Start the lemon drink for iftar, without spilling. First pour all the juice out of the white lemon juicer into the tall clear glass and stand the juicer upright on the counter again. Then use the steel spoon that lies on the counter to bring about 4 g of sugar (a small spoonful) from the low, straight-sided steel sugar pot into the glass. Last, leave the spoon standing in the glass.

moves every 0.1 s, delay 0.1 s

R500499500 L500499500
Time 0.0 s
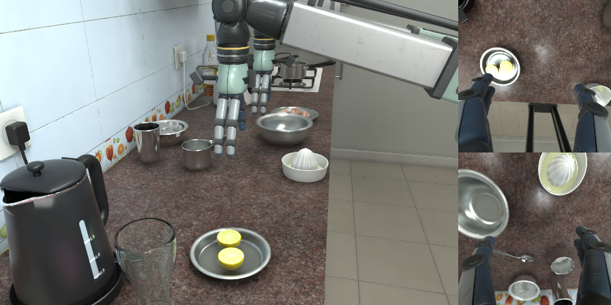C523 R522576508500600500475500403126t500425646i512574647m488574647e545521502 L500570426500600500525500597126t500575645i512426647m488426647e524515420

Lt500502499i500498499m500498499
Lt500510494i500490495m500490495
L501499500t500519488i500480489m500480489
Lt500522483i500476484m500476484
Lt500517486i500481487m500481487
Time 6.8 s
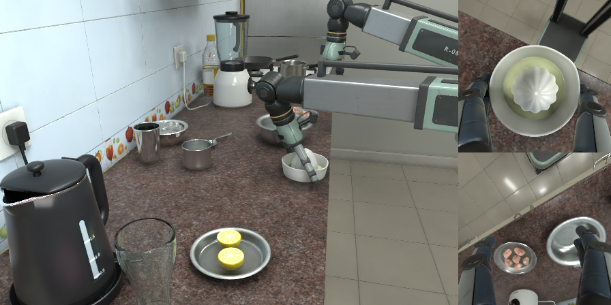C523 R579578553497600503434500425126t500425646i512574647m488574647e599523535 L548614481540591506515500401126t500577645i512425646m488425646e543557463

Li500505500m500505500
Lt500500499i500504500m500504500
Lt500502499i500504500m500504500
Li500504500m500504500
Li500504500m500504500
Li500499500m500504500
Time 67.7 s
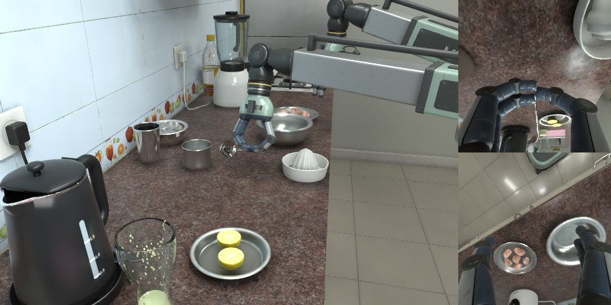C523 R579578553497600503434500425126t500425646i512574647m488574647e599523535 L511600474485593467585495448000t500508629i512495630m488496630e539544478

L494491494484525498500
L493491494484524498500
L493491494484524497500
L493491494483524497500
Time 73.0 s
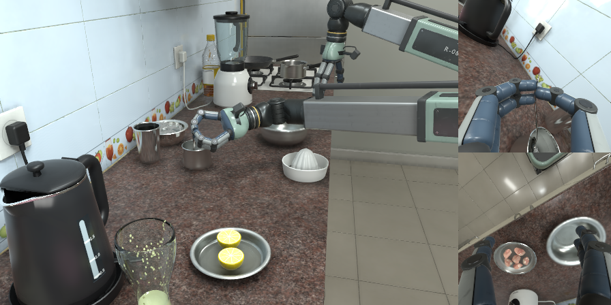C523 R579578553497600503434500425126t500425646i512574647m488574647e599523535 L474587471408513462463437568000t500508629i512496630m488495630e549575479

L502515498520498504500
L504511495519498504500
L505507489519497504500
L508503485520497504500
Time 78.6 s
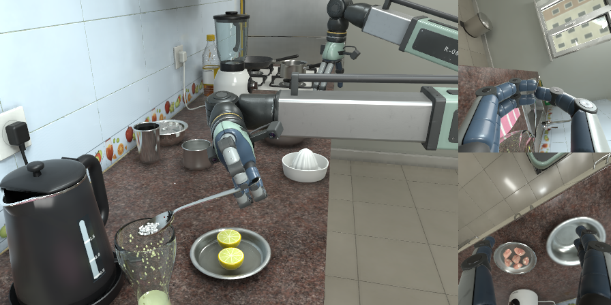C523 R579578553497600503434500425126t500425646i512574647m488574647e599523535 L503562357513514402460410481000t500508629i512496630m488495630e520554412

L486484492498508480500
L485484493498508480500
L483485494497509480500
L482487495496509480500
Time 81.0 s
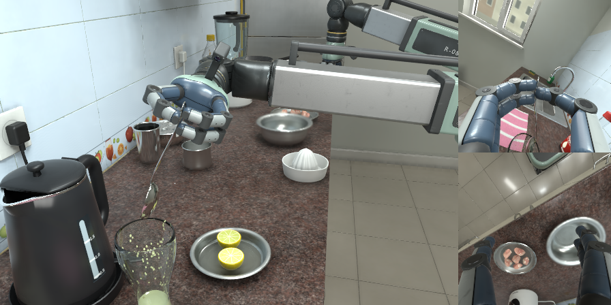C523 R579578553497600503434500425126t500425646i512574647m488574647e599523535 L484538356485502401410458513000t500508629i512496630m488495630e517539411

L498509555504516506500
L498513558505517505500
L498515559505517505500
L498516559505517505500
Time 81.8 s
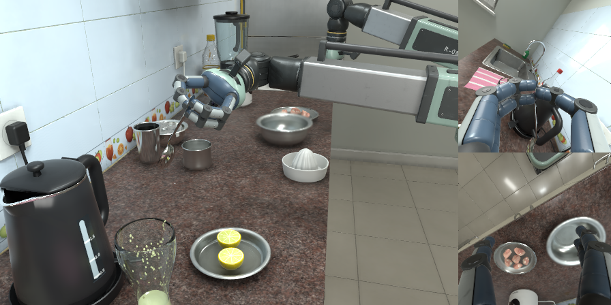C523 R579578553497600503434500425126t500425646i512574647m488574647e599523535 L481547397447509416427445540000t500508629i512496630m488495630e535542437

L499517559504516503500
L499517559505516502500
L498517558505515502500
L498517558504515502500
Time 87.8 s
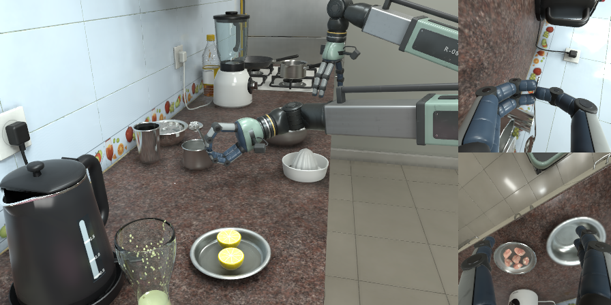C523 R579578553497600503434500425126t500425646i512574647m488574647e599523535 L483593462408525470480404480000t500508629i512496630m488495630e558573465

hold
hold
L503498491500496500500
L505497482500492500500
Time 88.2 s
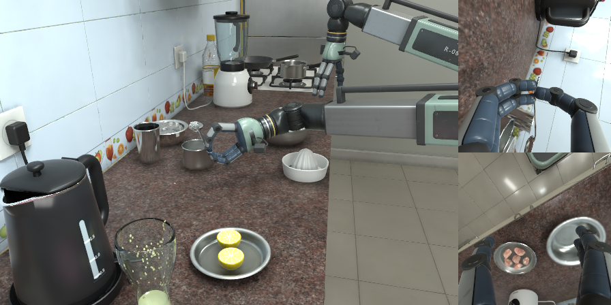C523 R579578553497600503434500425126t500425646i512574647m488574647e599523535 L483593462408525470480404480000t500508629i512496630m488495630e558573465

L507496472500488500500
L508495467501485500500
L509493462501483500500
L510490458500481500500
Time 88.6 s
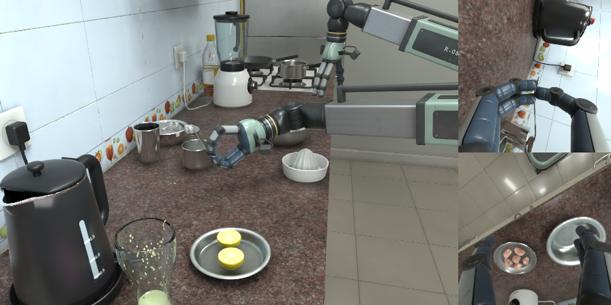C523 R579578553497600503434500425126t500425646i512574647m488574647e599523535 L485592452413525457484404477000t500508629i512496630m488495630e558573463

L511488454500480500500
L511487452500479501500
L511487452500479501500
L510486453500479500500
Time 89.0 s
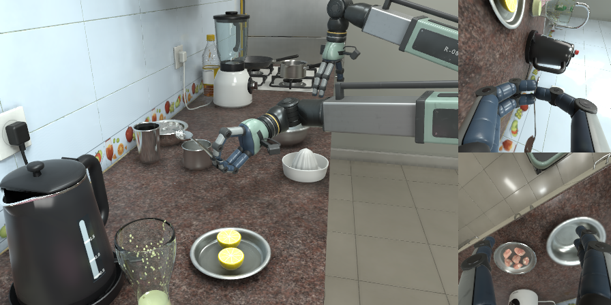C523 R579578553497600503434500425126t500425646i512574647m488574647e599523535 L489588436426525438490404474000t500508629i512496630m488495630e555570460

L510485452500480500500
L510484452499480500500
L510485452499480500500
L510485452499480500500
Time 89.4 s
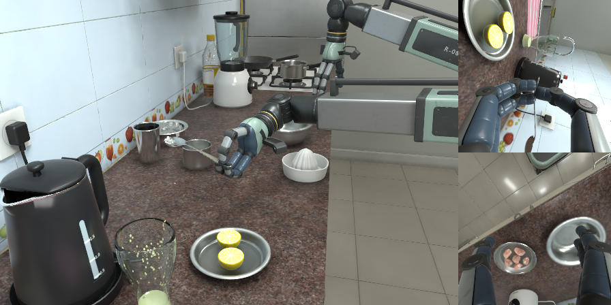C523 R579578553497600503434500425126t500425646i512574647m488574647e599523535 L494583418444524421497404473000t500508629i512496630m488495630e550566454

L510486452500480500500
L511487451500480501500
L511489451500480501500
L510490451500480500500
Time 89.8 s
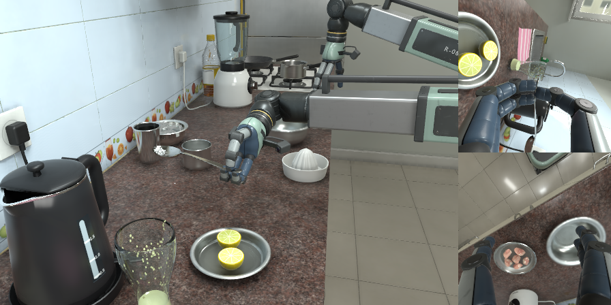C523 R579578553497600503434500425126t500425646i512574647m488574647e599523535 L498579401464524410504404473000t500508629i512496630m488495630e543562445

L510492452500479500500
L510495452500479500500
L509498454499479500500
L509501455499480500500
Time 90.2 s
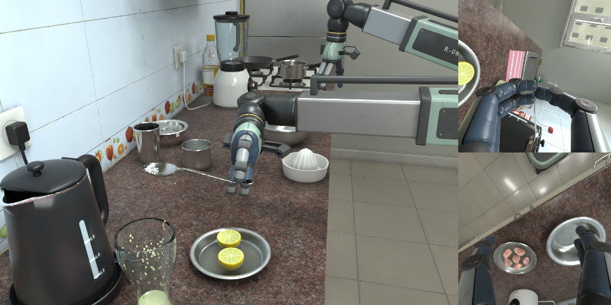C523 R579578553497600503434500425126t500425646i512574647m488574647e599523535 L502576383488524404510404475000t500508629i512496630m488495630e534560435

L508503460499481500500
L507505464500482500500
L506505469500484500500
L505505475500487500500
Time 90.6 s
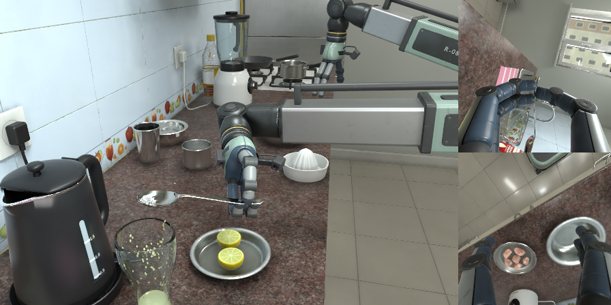C523 R579578553497600503434500425126t500425646i512574647m488574647e599523535 L505578369511523403516404478000t500508629i512496630m488495630e524561423

L503504484
hold
L501500498500499501500
hold
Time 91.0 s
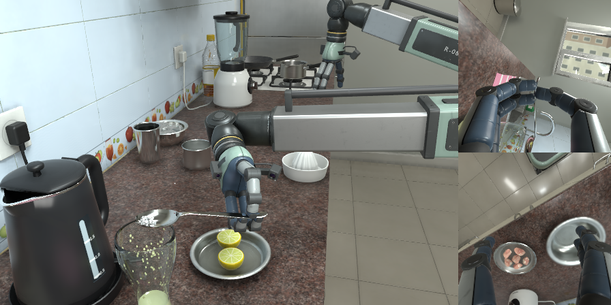C523 R579578553497600503434500425126t500425646i512574647m488574647e599523535 L506579364519523405517404480000t500508629i512496630m488495630e519563417

hold
L500499500500500500500
hold
hold
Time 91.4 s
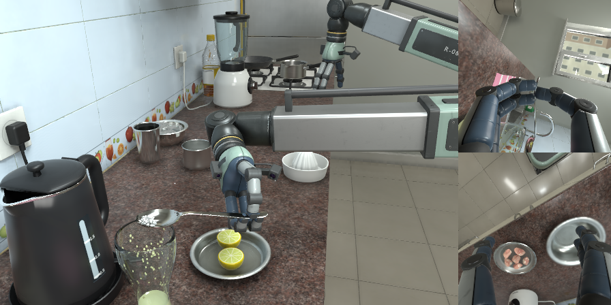C523 R579578553497600503434500425126t500425646i512574647m488574647e599523535 L506579364520523405518404480000t500508629i512496630m488495630e519563416

hold
L500499500
hold
hold
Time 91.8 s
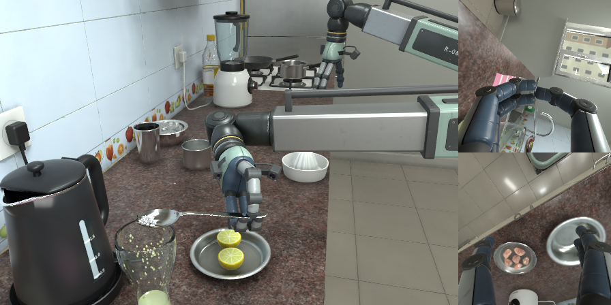C523 R579578553497600503434500425126t500425646i512574647m488574647e599523535 L506579364520523405518404480000t500508629i512496630m488495630e519563417

L501495500500500496500
L501490499501501492500
L501485497501502488500
L501483495502503485500
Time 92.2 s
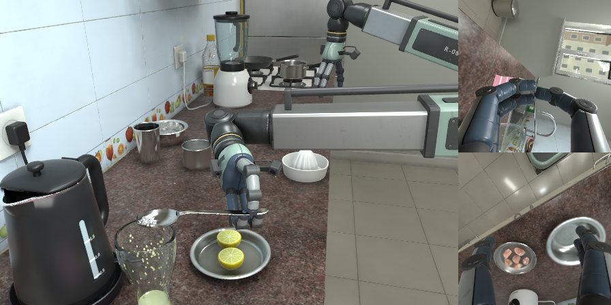C523 R579578553497600503434500425126t500425646i512574647m488574647e599523535 L507577364520523405512403479000t500508629i512496630m488495630e518562417

L500481493501505483500
L499480492501506482500
L498480491500507482500
L497480491500507481500
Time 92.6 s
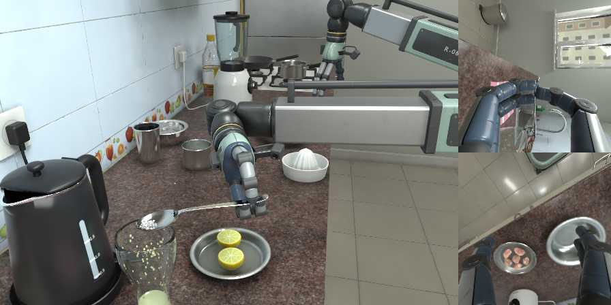C523 R579578553497600503434500425126t500425646i512574647m488574647e599523535 L506571361519520404490403478000t500508629i512496630m488495630e519558415

L495482491499507481500
L493482491499507481500
L492483491499507482500
L490483491499507482500
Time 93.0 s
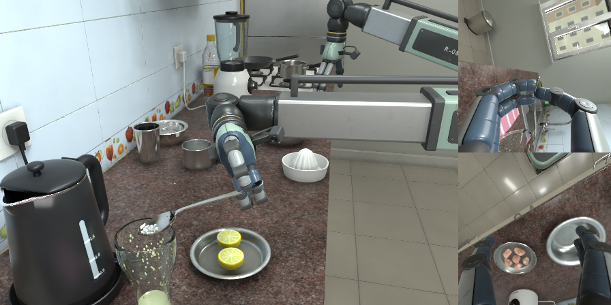C523 R579578553497600503434500425126t500425646i512574647m488574647e599523535 L504564358515516402466408480000t500508629i512496630m488495630e520554413

L489484492498507482500
L487484493498508482500
L486485493498508482500
L485486494497508481500
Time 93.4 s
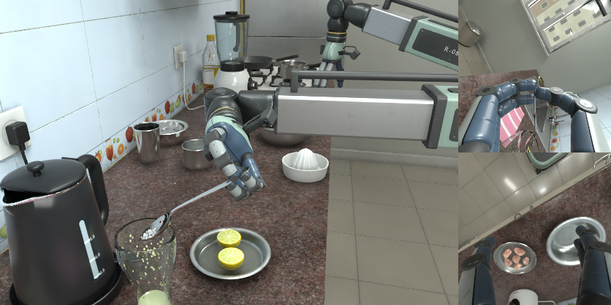C523 R579578553497600503434500425126t500425646i512574647m488574647e599523535 L500559355509511401444418486000t500508629i512496630m488495630e519552411

L484488495497508481500
L483489496497508482500
L482490496497508482500
L482492497496508482500
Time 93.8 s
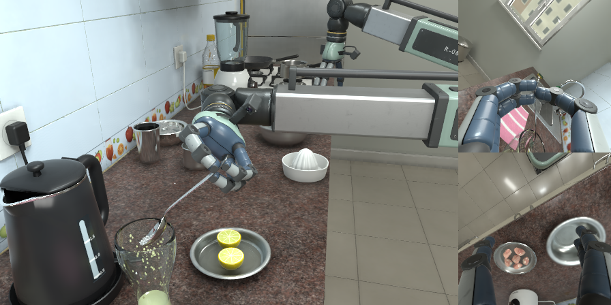C523 R579578553497600503434500425126t500425646i512574647m488574647e599523535 L494554354501506400426433495000t500508629i512496630m488495630e518550410

L481494498496508482500
L480497498496508483500
L479501499496508483500
L480506500495508483500
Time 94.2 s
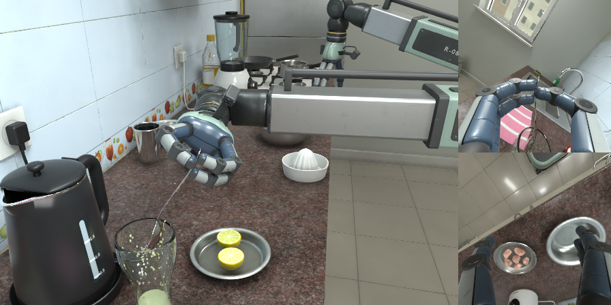C523 R579578553497600503434500425126t500425646i512574647m488574647e599523535 L487553353493502400413451505000t500508629i512496630m488495630e516551410

L481513501496507485500
L483519502496506487500
L487524502497505491500
L490527502498503494500
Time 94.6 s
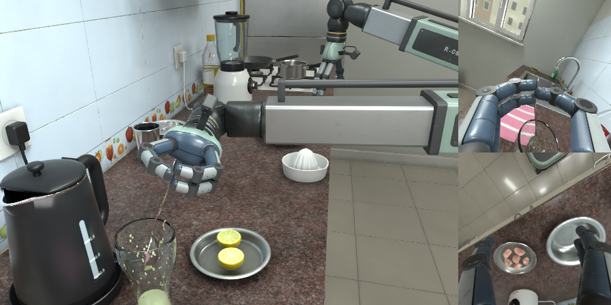C523 R579578553497600503434500425126t500425646i512574647m488574647e599523535 L480558353485499401406468515000t500508629i512496630m488495630e514556410

L494526501499502497500
L495523501500501498500
L498519500
L499516500501500500500
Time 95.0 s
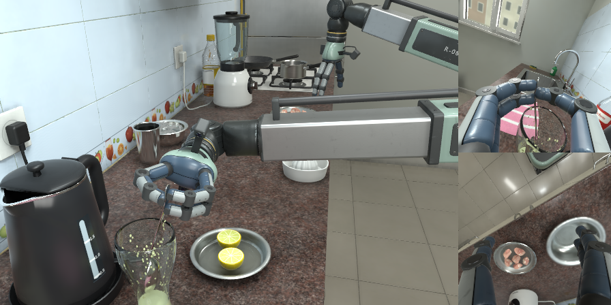C523 R579578553497600503434500425126t500425646i512574647m488574647e599523535 L477567354482498402405473517000t500508629i512496630m488495630e513564410

L500513500
L500511500501500501500
L500509500
L501508500501499501500
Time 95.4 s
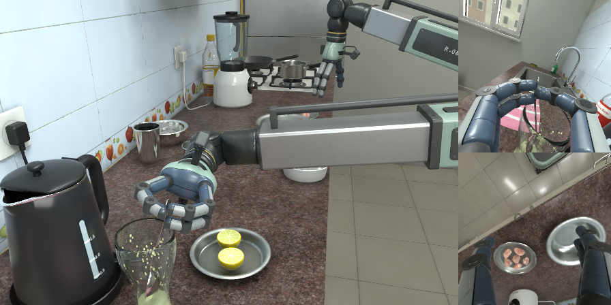C523 R579578553497600503434500425126t500425646i512574647m488574647e599523535 L477572354482499402406472517000t500508629i512496630m488495630e512569410

hold
hold
L500500500i500510495m500510495
hold
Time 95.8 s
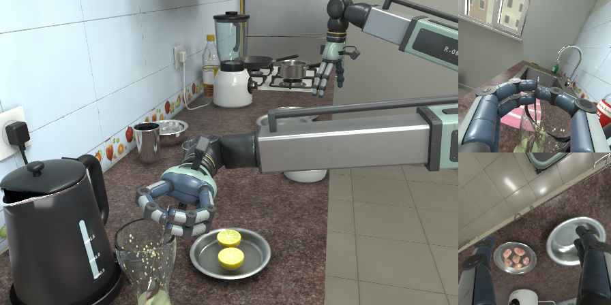C523 R579578553497600503434500425126t500425646i512574647m488574647e599523535 L477574354483500401406471516000t500508629i512496630m488495630e512570410

hold
hold
hold
hold
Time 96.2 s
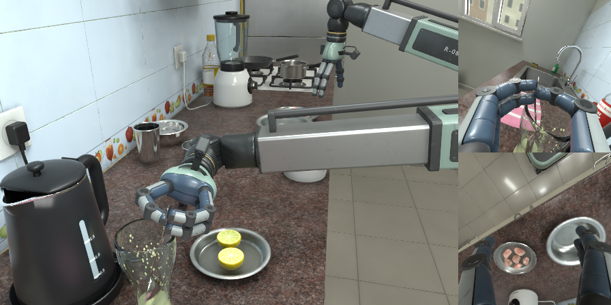C523 R579578553497600503434500425126t500425646i512574647m488574647e599523535 L477574354483500401406471516000t500508629i512496630m488495630e512570410

Lt500492494i500505497m500505497
Lt500500501i500501500m500501500
Lt500502500i500498500m500498500
Lt500504499i500496500m500496500
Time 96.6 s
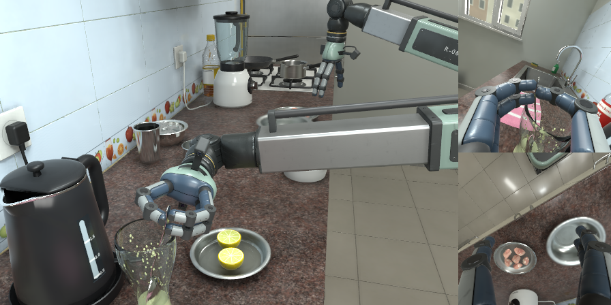C523 R579578553497600503434500425126t500425646i512574647m488574647e599523535 L477574354483500401406471516000t500510630i512495630m488494631e512570410

Lt500510499i500488500m500489500
Lt500513500i500487500m500486499
Lt500507500m500490500
Lt500502500m500496500
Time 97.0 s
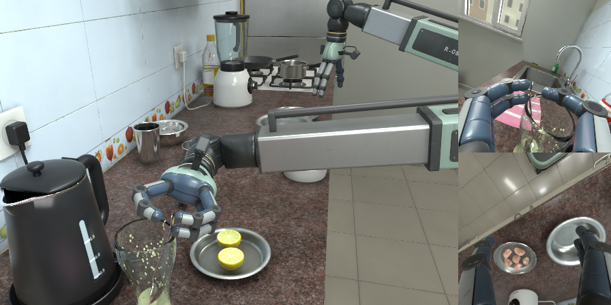C523 R579578553497600503434500425126t500425646i512574647m488574647e599523535 L477574354483500401406471516020t500521629i512484630m488483630e512570410

Lt500499500
hold
hold
hold
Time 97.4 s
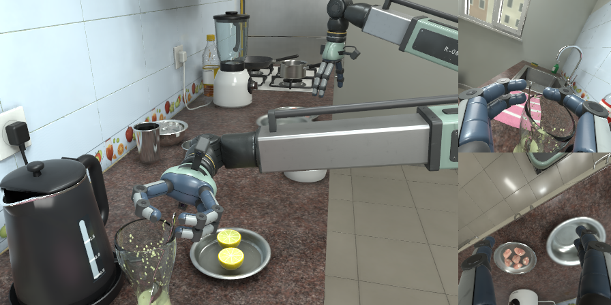C523 R579578553497600503434500425126t500425646i512574647m488574647e599523535 L477574354483500401406471516023t500521629i512481630m488481630e512570410

hold
hold
hold
hold
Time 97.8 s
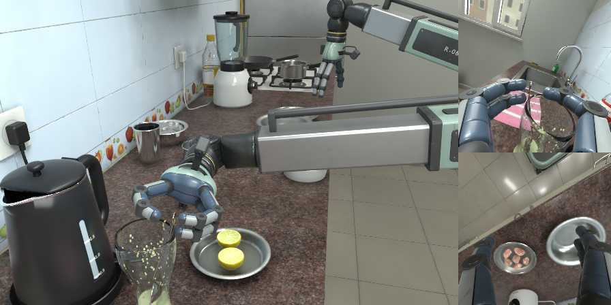C523 R579578553497600503434500425126t500425646i512574647m488574647e599523535 L477574354483500401406471516023t500521629i512481630m488481630e512570410

L500493500t500510501i500489501m500489501
L500487500t500515506i500482510m500482510
L501481500499500500500t500518511
L501478501t500513510
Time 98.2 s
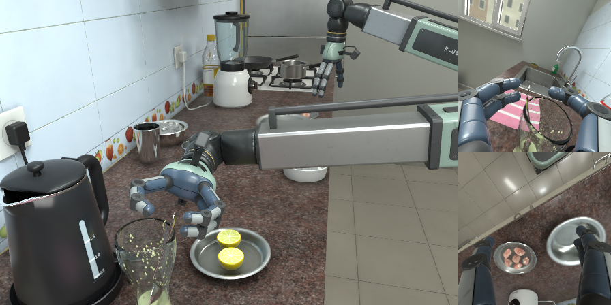C523 R579578553497600503434500425126t500425646i512574647m488574647e599523535 L477571354483500401406471516046t500532633i512468637m488468637e512569410

L504475505t500507505i500494503m500494503
L507474512i500496502m500496502
L513477524t500502501
L519480535t500501500
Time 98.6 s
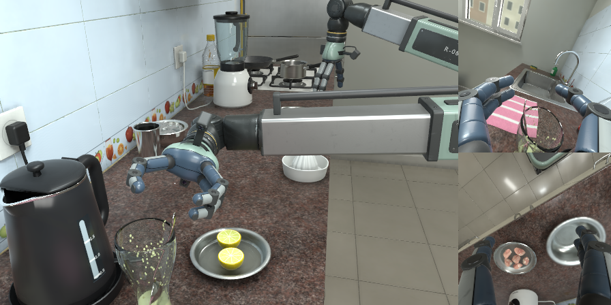C523 R579578553497600503434500425126t500425646i512574647m488574647e599523535 L479563357483499401406472516064t500542641i512460641m488460641e513562411

L524483543t500500499
L526484546t500499499
L525485546
L523486543
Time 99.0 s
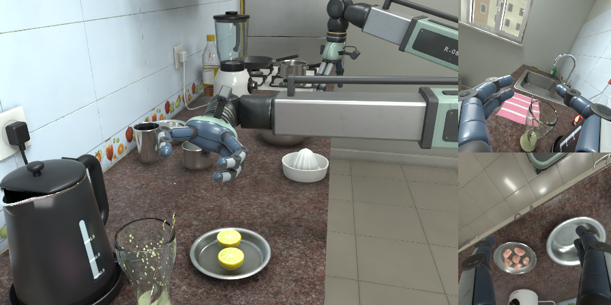C523 R579578553497600503434500425126t500425646i512574647m488574647e599523535 L487557372483499401406472517065t500542641i512460642m488460642e520557423

L520488537
L517490530
L511493519
hold
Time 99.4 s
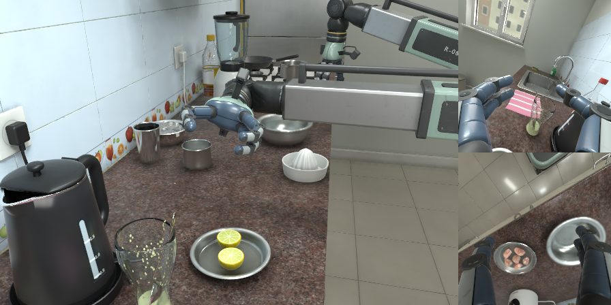C523 R579578553497600503434500425126t500425646i512574647m488574647e599523535 L494553385483499401406472517065t500542641i512460642m488460642e527553435

hold
hold
hold
hold
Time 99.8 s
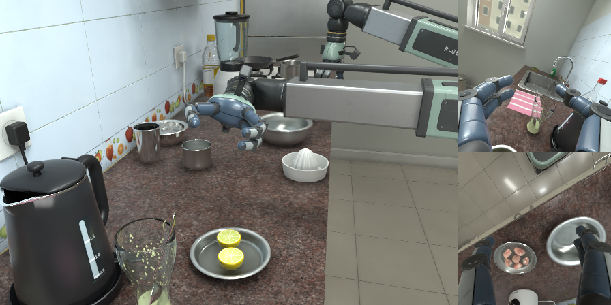C523 R579578553497600503434500425126t500425646i512574647m488574647e599523535 L494552386483499401406472516065t500542641i512460642m488460642e528553437

hold
hold
hold
hold
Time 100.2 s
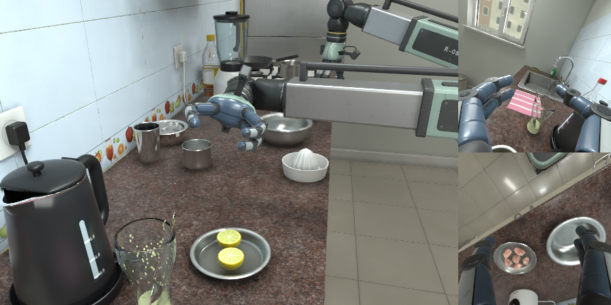C523 R579578553497600503434500425126t500425646i512574647m488574647e599523535 L494552386483499401406472516065t500542641i512460642m488460642e528553437

hold
hold
hold
hold
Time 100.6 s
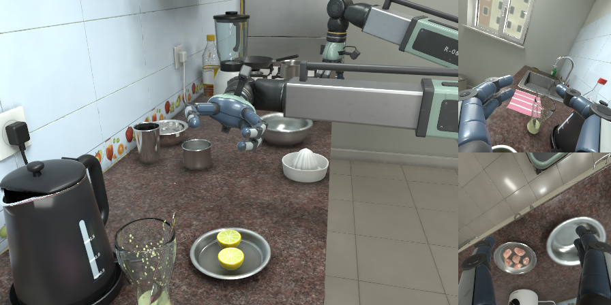C523 R579578553497600503434500425126t500425646i512574647m488574647e599523535 L494553386483499401406472516065t500542641i512460642m488460642e528553437

hold
hold
hold
hold
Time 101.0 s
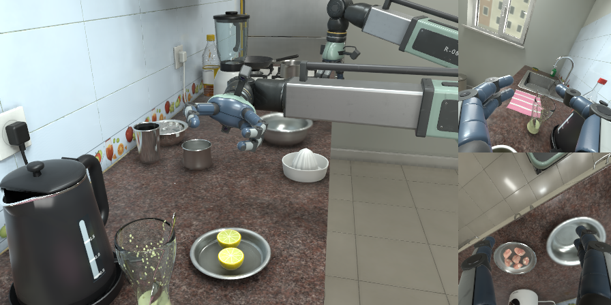C523 R579578553497600503434500425126t500425646i512574647m488574647e599523535 L494553386483499401406472516065t500542641i512460642m488460642e528553437

done
